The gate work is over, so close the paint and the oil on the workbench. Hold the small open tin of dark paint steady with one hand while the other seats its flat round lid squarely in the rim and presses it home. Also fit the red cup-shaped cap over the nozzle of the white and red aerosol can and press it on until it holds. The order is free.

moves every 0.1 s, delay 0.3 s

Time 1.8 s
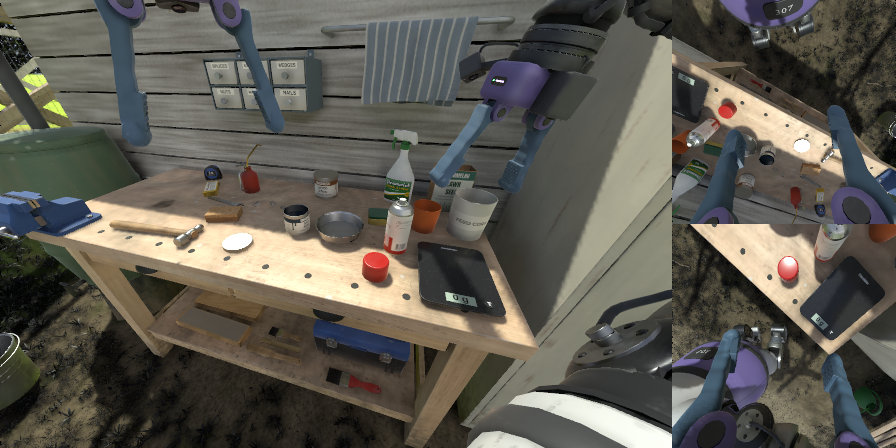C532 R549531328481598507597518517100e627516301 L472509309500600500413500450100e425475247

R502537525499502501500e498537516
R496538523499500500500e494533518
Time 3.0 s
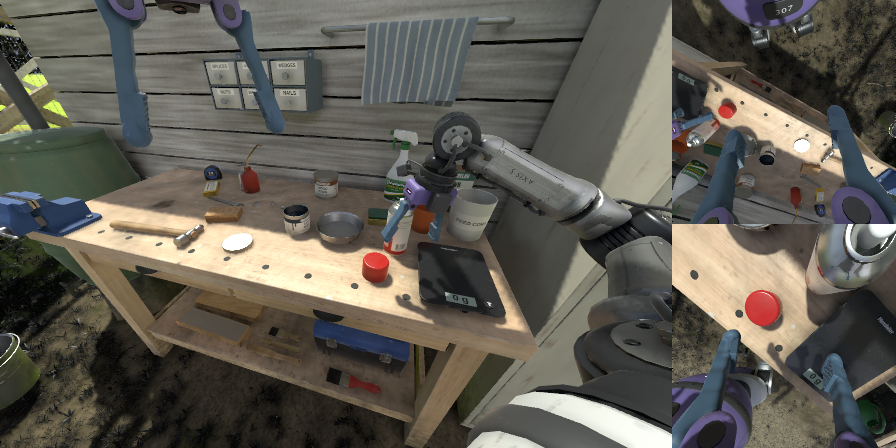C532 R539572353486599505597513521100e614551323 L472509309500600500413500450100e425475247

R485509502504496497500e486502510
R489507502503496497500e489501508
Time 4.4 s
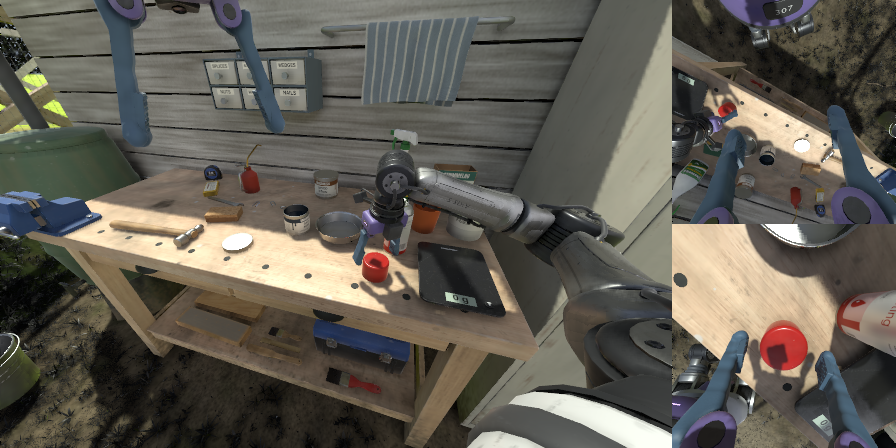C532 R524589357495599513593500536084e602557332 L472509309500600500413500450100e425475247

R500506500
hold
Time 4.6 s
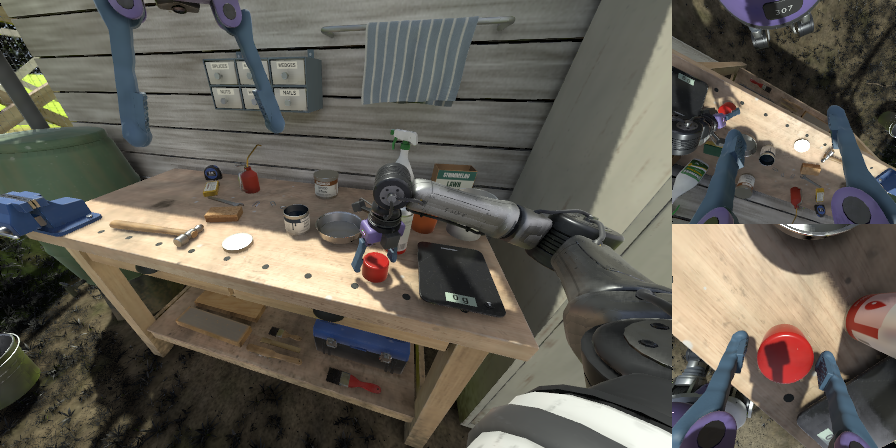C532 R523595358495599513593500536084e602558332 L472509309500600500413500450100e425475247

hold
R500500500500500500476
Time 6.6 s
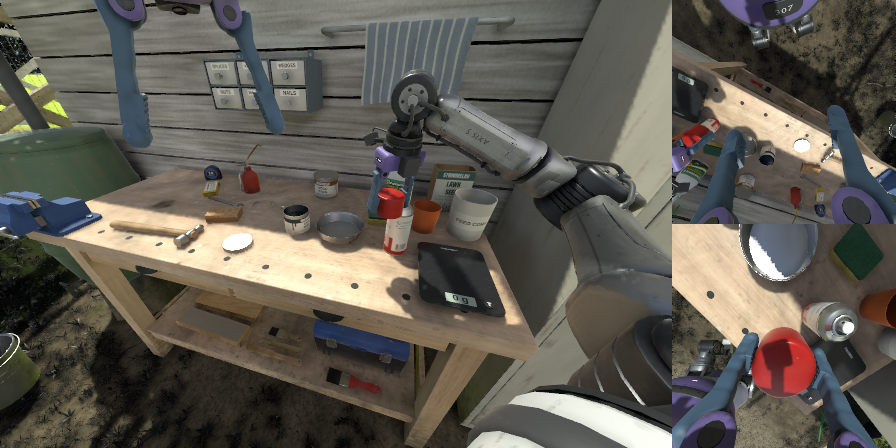C532 R531553367495599513593500536061e601534335 L472510309500600500413500450100e425476247

R518508523
R509505512
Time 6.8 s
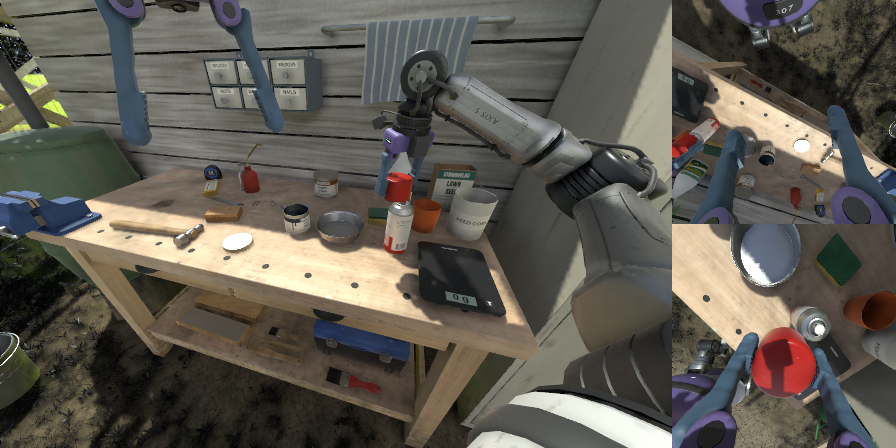C532 R536551374495599513593500536061e603532333 L472509309500600500413500450100e425475247

hold
R500500500
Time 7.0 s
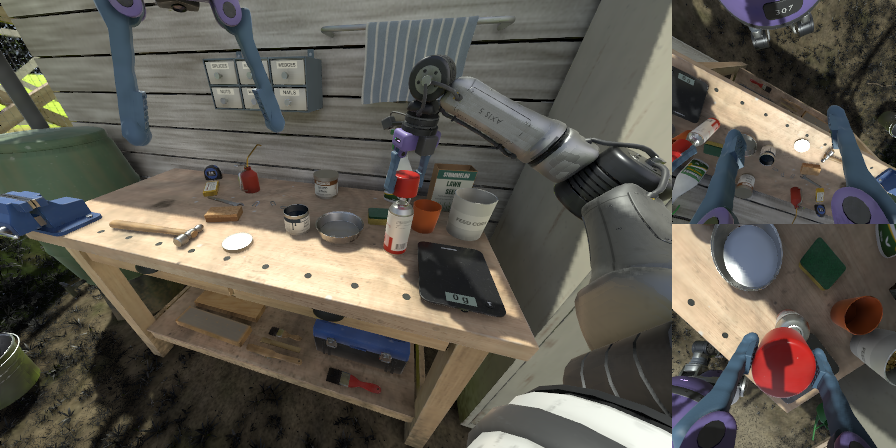C532 R542553381495599512593501536061e604532332 L472509309500600500413500450100e425475247

hold
hold
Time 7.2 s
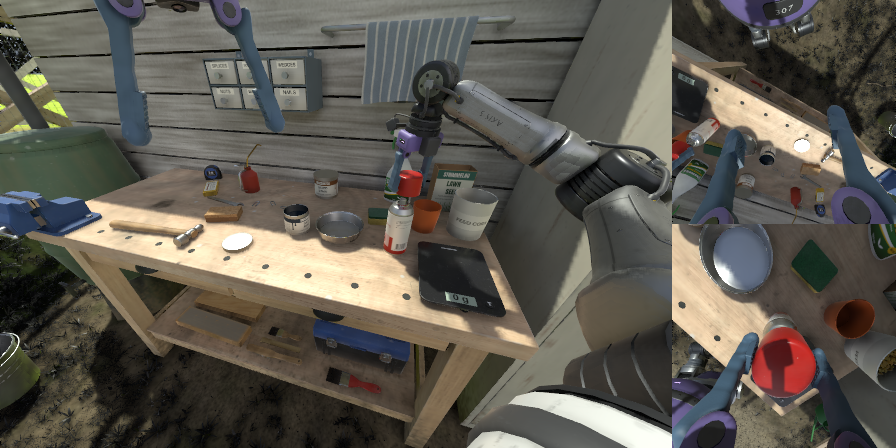C532 R543553383495599513593500536061e604533332 L472509309500600500413500450100e425475247

hold
hold
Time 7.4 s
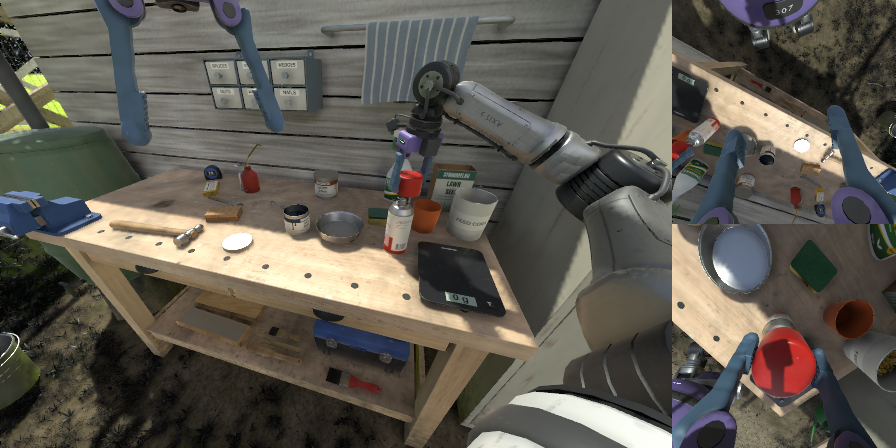C532 R543553383495599513593500536061e604533332 L472509309500600500413500450100e425475247

R497509501
R495517501
R497519501
R499518501
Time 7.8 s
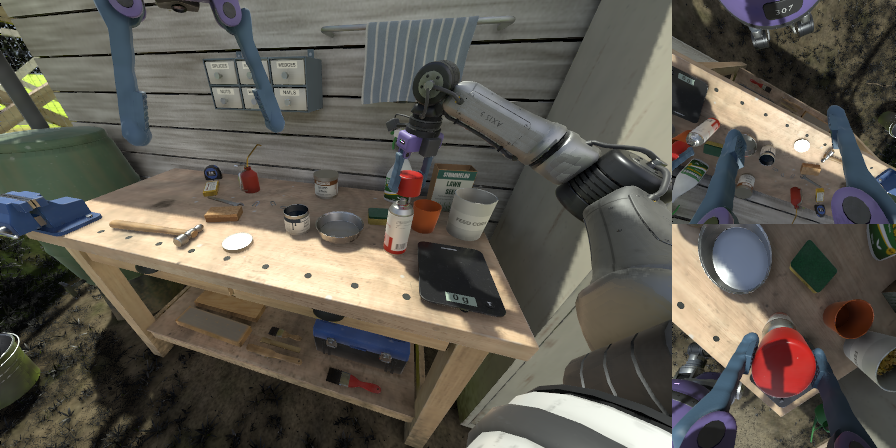C532 R543553383495599513593500536061e604533332 L472509309500600500413500450100e425475247

R500515500500500500496
R501513499500500500490
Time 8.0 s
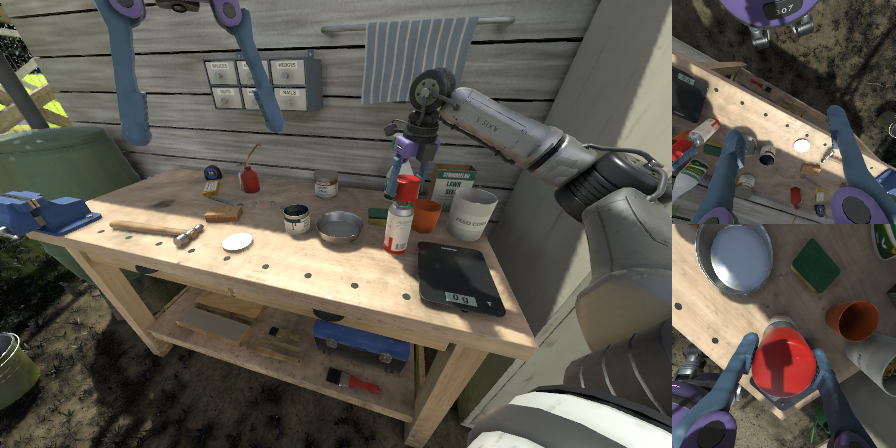C532 R542558383495599513593500536062e605534332 L472509309500600500413500450100e425475247

R500510500
R500507500
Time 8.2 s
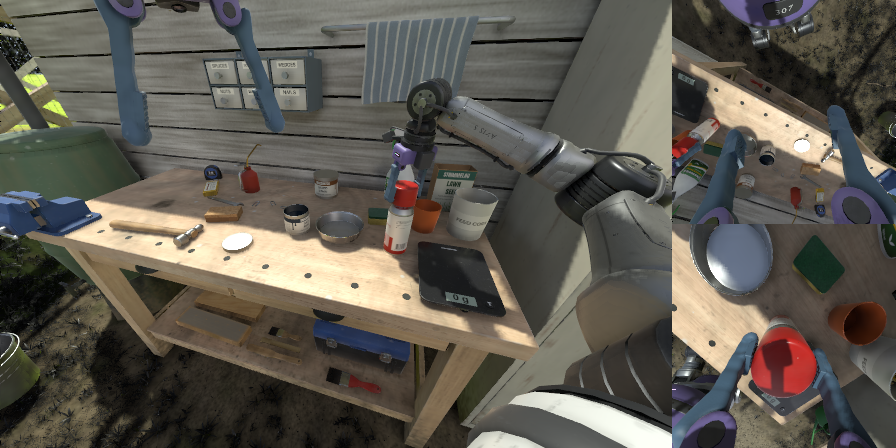C532 R541561383495599513593500536063e605535332 L472509309500600500413500450100e425475247

R500505500
R500505500
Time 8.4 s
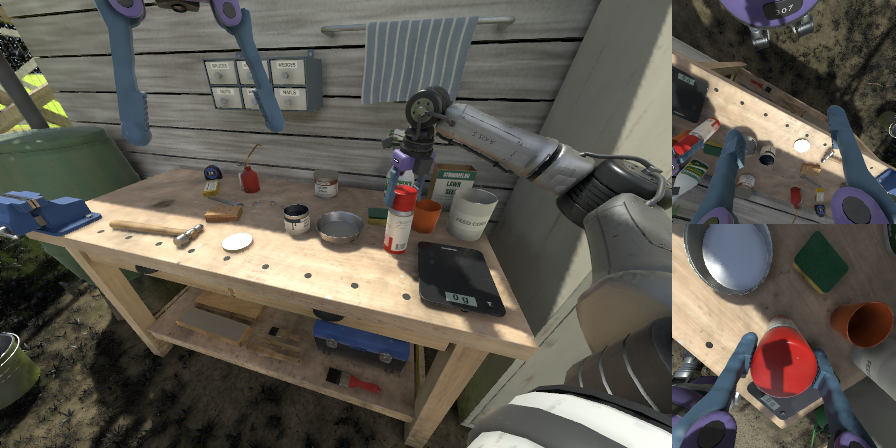C532 R542565383495599513593500536064e606536331 L472509309500600500413500450100e425475247

R500509501
R500513501
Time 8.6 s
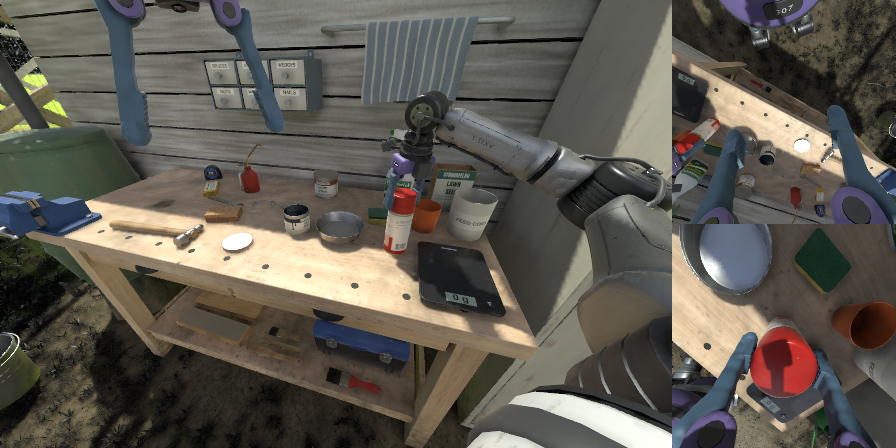C532 R542566383495599513593500536065e606536331 L472509309500600500413500450100e425475247

R500516501
R499519501
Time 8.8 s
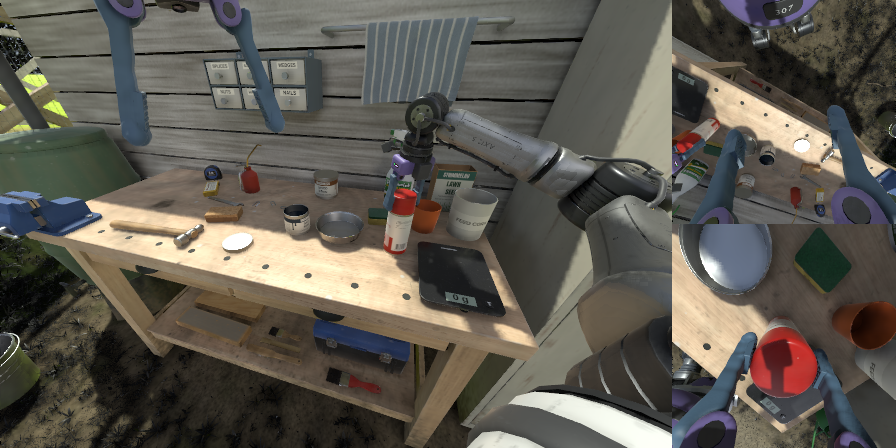C532 R542566383495599514593500536065e606537331 L472509309500600500413500450100e425475248

hold
R500518501
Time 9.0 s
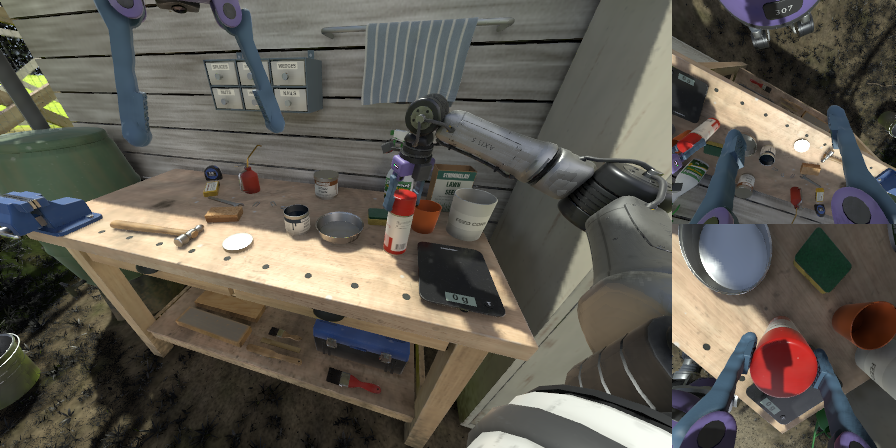C532 R542566383495599514593500536065e606537331 L472509309500600500413500450100e425476248

R500512501
R500505501
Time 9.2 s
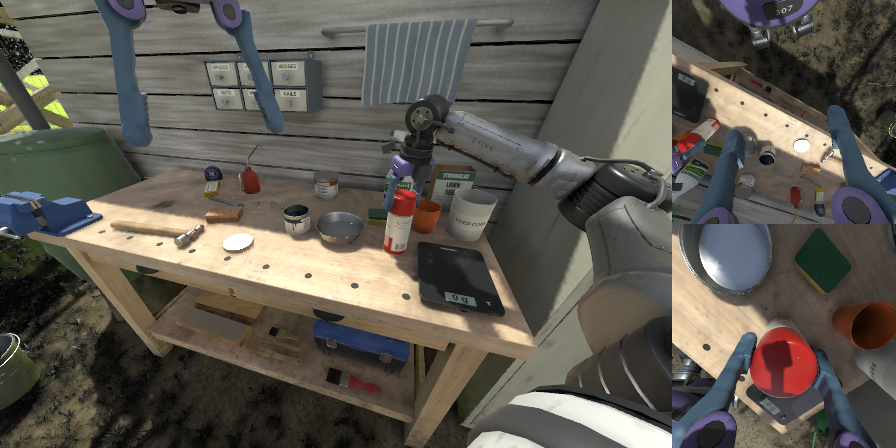C532 R542566384494599514593500536065e606537332 L472509309500600500413500450100e425476248

R500499500
R500494500
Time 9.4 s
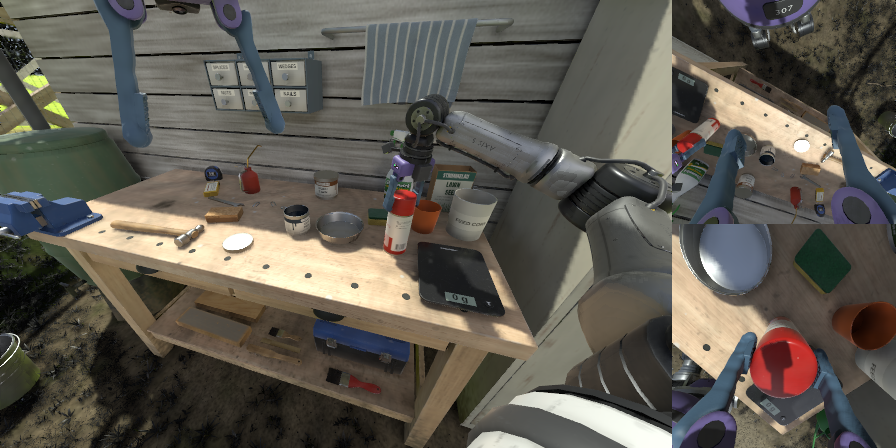C532 R542566384494599514593500536065e607537331 L472509309500600500413500450100e425476248

R500493500
hold
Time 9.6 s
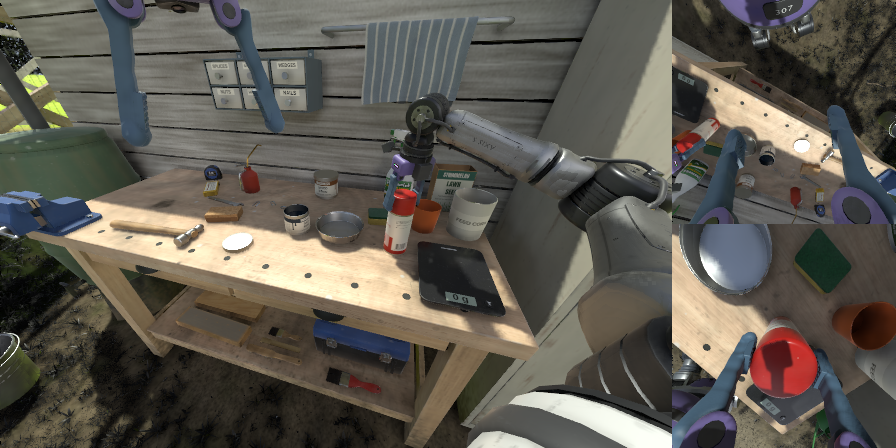C532 R542566383495599514593500536065e606537331 L472509309500600500413500450100e425475247

hold
hold
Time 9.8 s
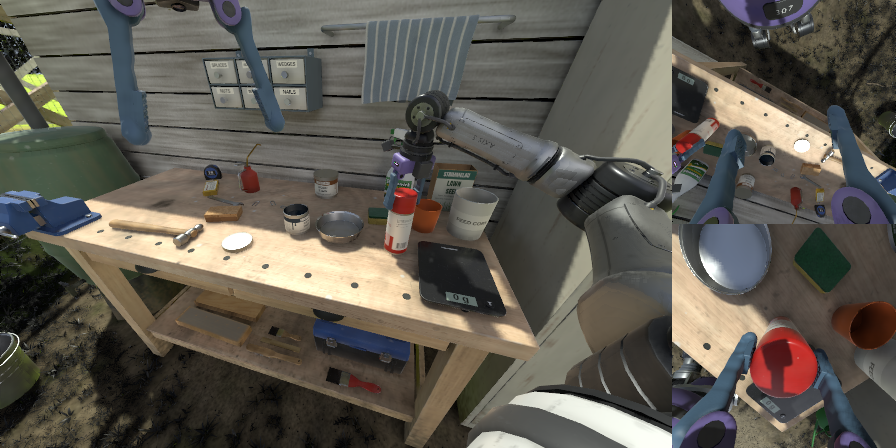C532 R542565383495599513593500536065e606536331 L472509309500600500413500450100e425475247

R500503500
R500506499
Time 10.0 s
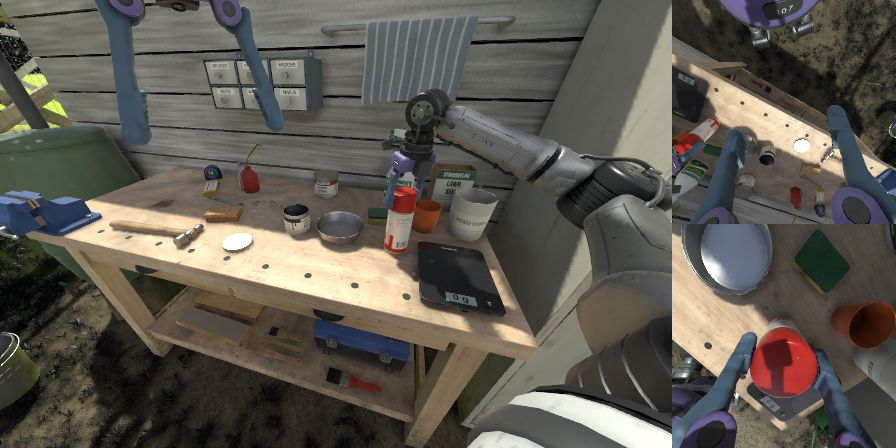C532 R542564383495599513593500536065e606536331 L472509309500600500413500450100e426475247

R500505499
R500501500500500500534
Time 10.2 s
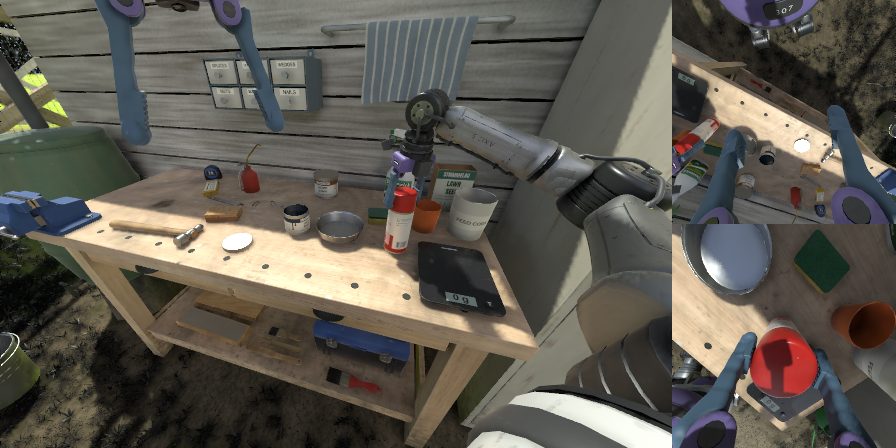C532 R542565383495599513593500536065e606536331 L472509309500600500413500450100e425475247

hold
hold
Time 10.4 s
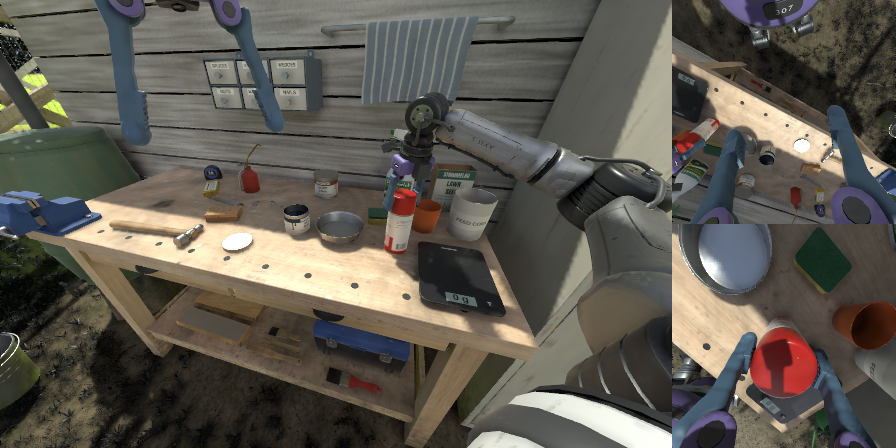C532 R542566383495599513593500536065e606537331 L472509309500600500413500450100e425475247

R500501500
hold
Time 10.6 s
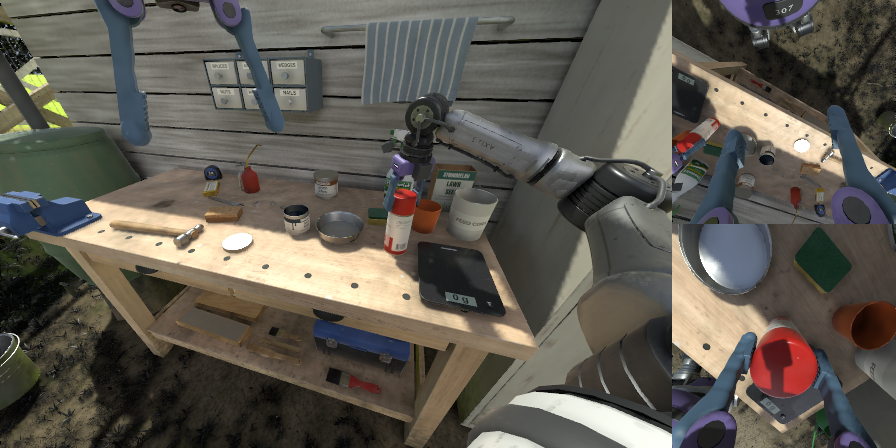C532 R542566383495599513593500536069e606537331 L472509309500600500413500450100e425475247

hold
hold
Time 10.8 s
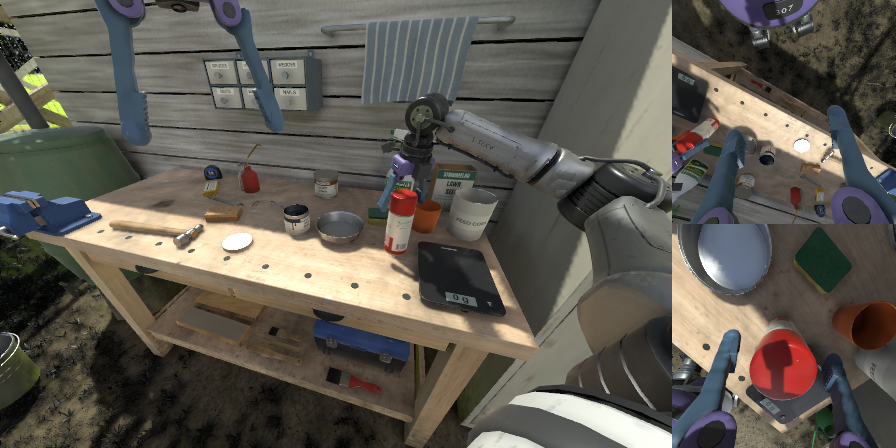C532 R542566383495599513593500536100e606537331 L472509309500600500413500450100e425475247

hold
R500486500 L496512505498495494500
R498472501 L492525510496489488500
R487468504501500500500 L487534514494485484500
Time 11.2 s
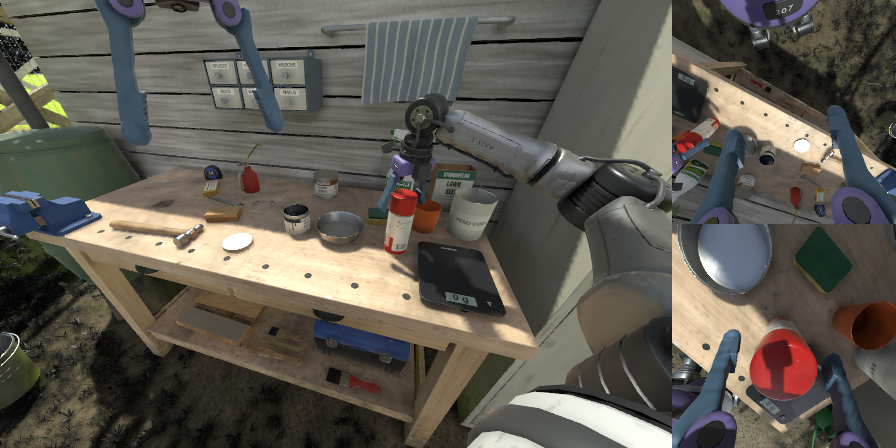C532 R542566383495599513593500536100e606537331 L472509309500600500413500450100e425475247

R476472508502499501500 L486536515493484482500e460531513
R465482512503498501500e471487516 L487537516493484481500e456541515
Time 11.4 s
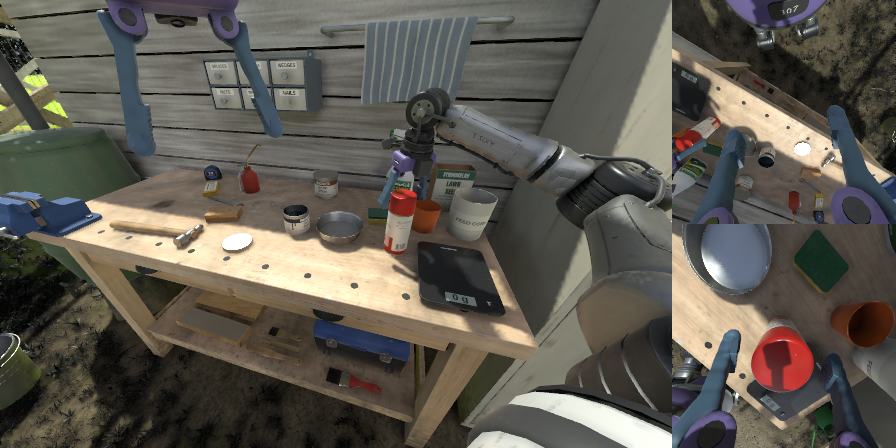C532 R541562383495599513593500536100e605536332 L470513311506600498416504445100e423477248

R455492515504498501500 L487537516494483481500e458543511
R451500516504498502500 L486537516494483481500e460545507
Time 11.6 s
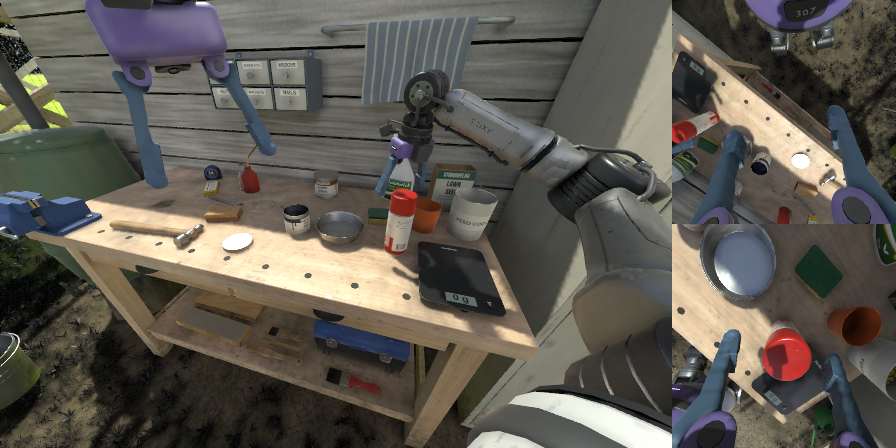C532 R538555384494599514593500536100e602534334 L468521314519598495425512435100e416481250

R451506516504498502500 L486536516494484482500e465544504
R453514516504498502500 L487536517493484482500
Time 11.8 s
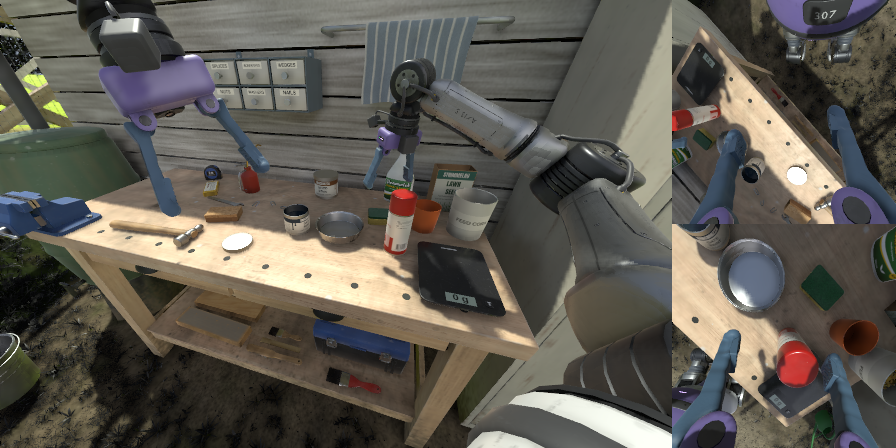C532 R529552387493598516593500538100e596531337 L465529317534594493436518426100e406490254

R455520515504498502500 L487536517493483482500e472547499
R456523515505498502500 L487536517494483481500
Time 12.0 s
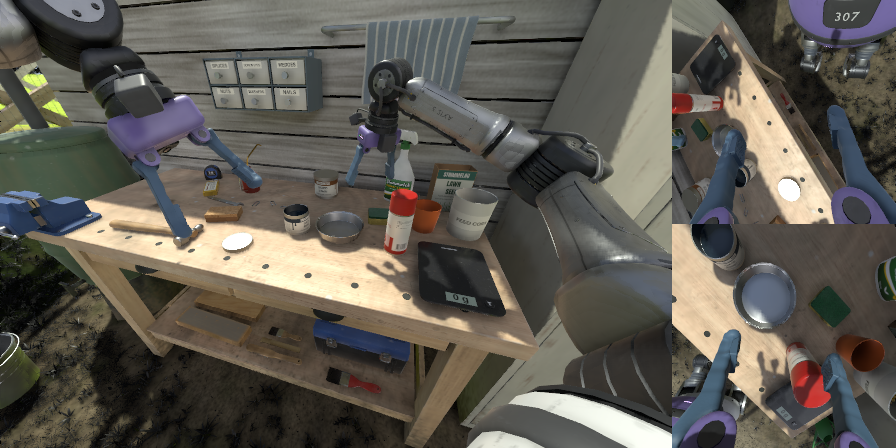C532 R518552390492598519592500539100e588530341 L462537321548587495449523417100e398500255

R455523515505498502500 L486536517494484481500
R455523515504498502500 L486535517494484482500e482548492
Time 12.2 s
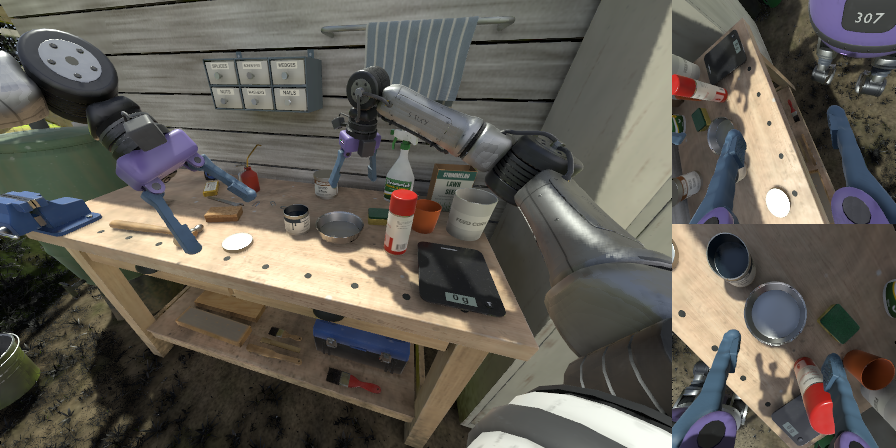C532 R508556394490597521591500540100e580530344 L459545325560580497463524410100e391509255

R456523515504498502500 L486535517494483482500e485552492
R457522515504498502500 L485536517493483482500e489554490
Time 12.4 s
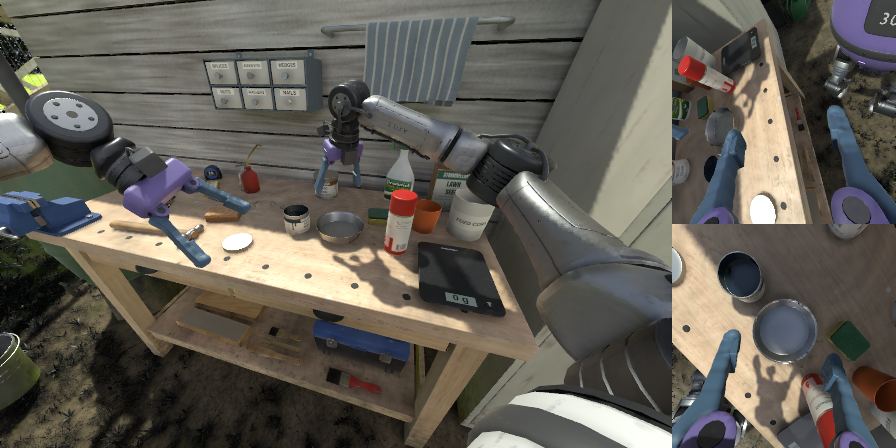C532 R498561397489596524591500542100e573531346 L456554328572570502479524405100e385520255

R459521514504498502500 L485536517493483482500e493552488
R467518511504499502500 L486536518494483482500e498552489
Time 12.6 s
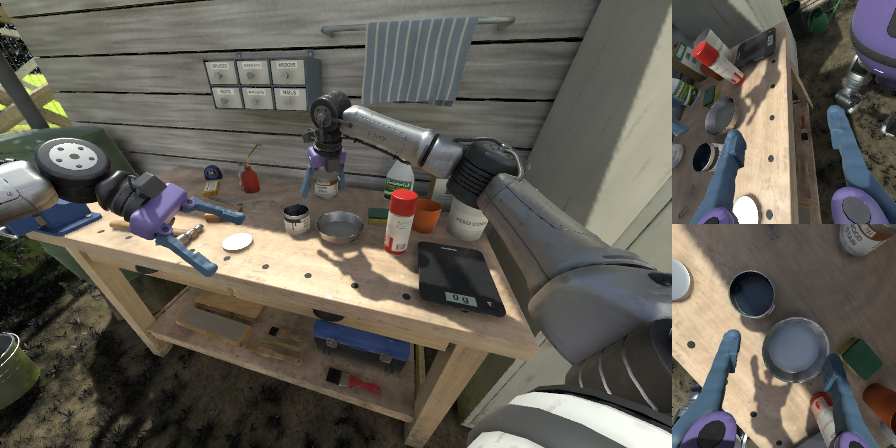C532 R488566400487596527590500543100e564533347 L453561332580559509495522403100e381531253

R476513508 L486534517494484482500e502551488
R488506505502499501500 L488529514495486485500e505544489
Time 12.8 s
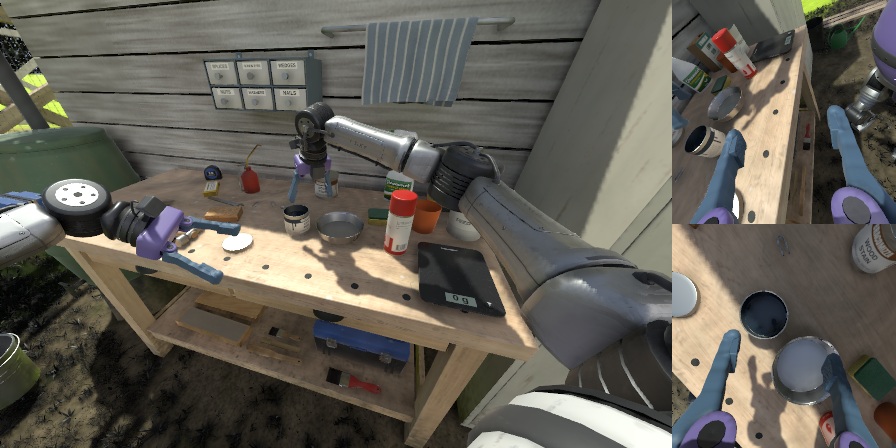C532 R476572404485594529589500545100e552535347 L448571337587545519514514402100e378549250

L490522511496489489500
R501500500 L495512506498494494500
